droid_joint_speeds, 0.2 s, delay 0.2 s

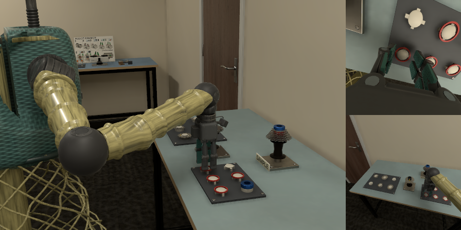R joints 150 101 31 124 -98 -95 40, 499 -544 47, 1 1 -100, -21 -98 -1, 47. Torso joints 617. Base. Camera -95 -1578 564, 40 87 -28, 91 -42 -3

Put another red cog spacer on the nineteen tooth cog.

[0.00, 0.00, -0.01, 0.00, -0.01, 0.01, 0.00, 0.58, 0.000, 0.000, 0.000, 0.00]
